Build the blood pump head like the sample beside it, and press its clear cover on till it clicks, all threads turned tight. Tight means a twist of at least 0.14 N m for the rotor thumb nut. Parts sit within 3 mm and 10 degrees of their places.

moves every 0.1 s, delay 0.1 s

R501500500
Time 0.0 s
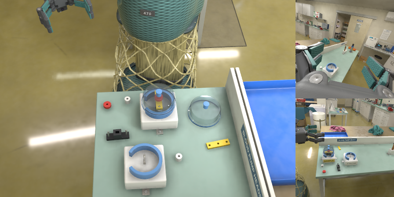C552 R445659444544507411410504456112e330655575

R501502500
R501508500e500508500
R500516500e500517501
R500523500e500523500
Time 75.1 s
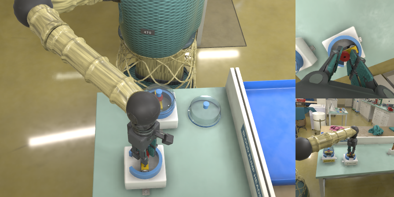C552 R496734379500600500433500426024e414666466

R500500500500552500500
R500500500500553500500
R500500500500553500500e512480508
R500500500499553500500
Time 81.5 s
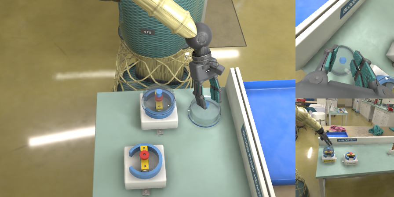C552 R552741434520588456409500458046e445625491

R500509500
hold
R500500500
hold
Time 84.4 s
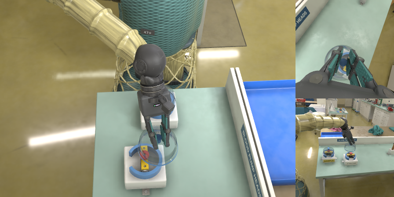C552 R504711378511588453403500477019e414638486

R480516497500501500500
R491524498
R498524499
R501519500
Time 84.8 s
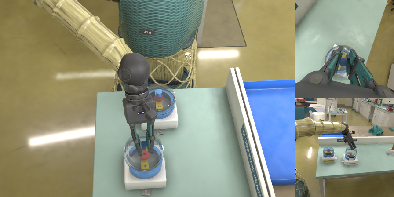C552 R496719376511588453402500479019e407641486

R500510501500501500500
hold
hold
hold
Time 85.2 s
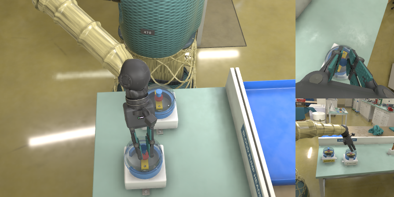C552 R496723377510587453402500479019e407642485

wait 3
R501501500
R502502501500499501500
R502503501500502501500
R501504500500506500500
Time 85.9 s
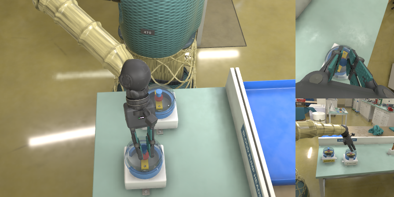C552 R496723377510588453402500479019e407642485

R500505500500509500500
R499505500500510500500
R499505500500510500500
R499504500500510500500
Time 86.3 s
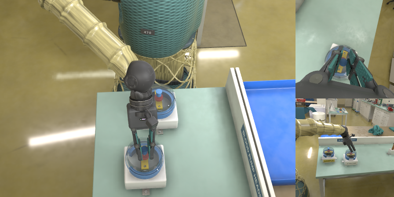C552 R496726377504588452400500490019e412640485

R499504500500508500500
R500506500500506500500
R500508500
R500510500
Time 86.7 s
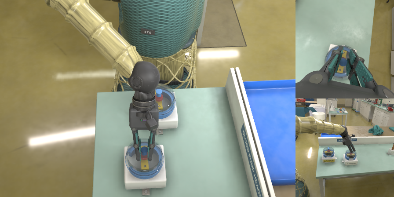C552 R496726377499588452400500502019e416637485

R500513500500501500500
R500515500
R500517499
R500501499500500500500
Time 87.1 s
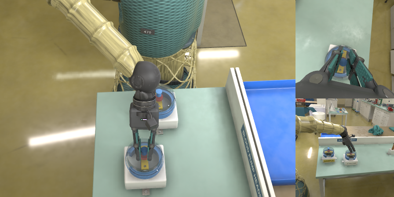C552 R496727377498587451400500503019e417637485

R500501500501500500500
hold
hold
hold
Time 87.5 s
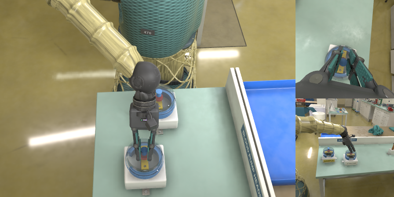C552 R496727377498587451400500503019e417637485

hold
R501499500
R501498500
hold
hold
hold
hold
hold
R500499500
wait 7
R500500500500500500540
R500500500500500500540
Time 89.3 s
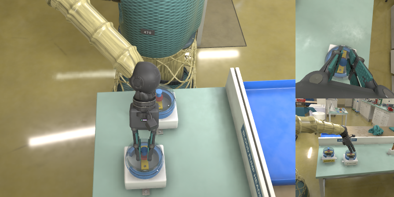C552 R496727377498587451400500503019e417637485

R500500500500500500540
R500500501500500500532
hold
R501500500
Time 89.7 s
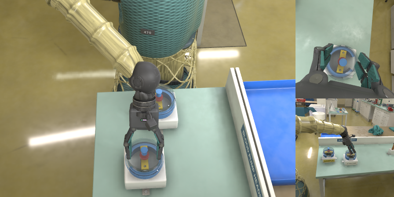C552 R496727377498587451400500504075e417637485

R501498500
R501490500
R500480500
R500471501
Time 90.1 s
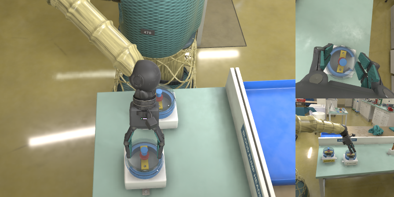C552 R496724377498587451400500504075e417637486

R500467503
R499462508500500499500
R498459513499499498500
R495459519499499496500
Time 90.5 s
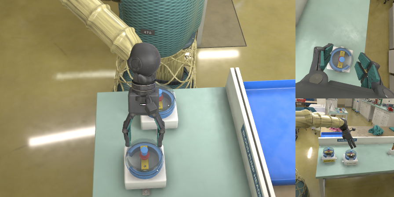C552 R495709379499587451400501503075e415633490

R495464524498499495500
R494477527498499494500
R495491527499498494500
R496501521499498495500
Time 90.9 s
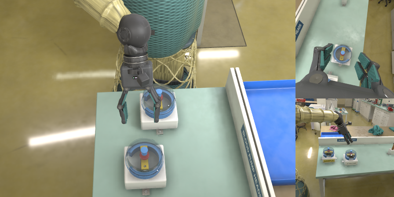C552 R493696390507585448400509501075e405628501

R497506514
R499505507500500499500
hold
hold
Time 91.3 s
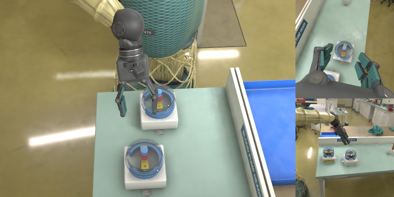C552 R492697395511584448401513500075e399628505

hold
hold
hold
hold
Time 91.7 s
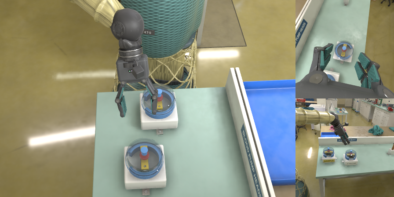C552 R492697395511585448401513500075e399628505

hold
hold
hold
hold
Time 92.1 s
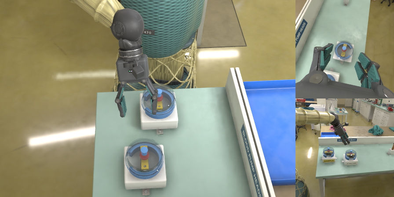C552 R492697395511585448401513500075e399628505

done
